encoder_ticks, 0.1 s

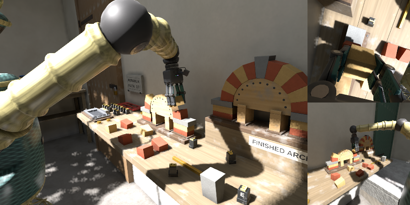R joints 126 31 61 92 -65 -87 -47, 785 -144 1037, 1 -13 -99, -99 -14 1, 48. Torso joints 510. Camera 297 -892 1246, 43 87 -23, 89 -46 -7
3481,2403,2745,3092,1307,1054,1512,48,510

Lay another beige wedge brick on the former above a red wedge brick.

3470,2382,2740,3058,1300,1058,1498,36,510
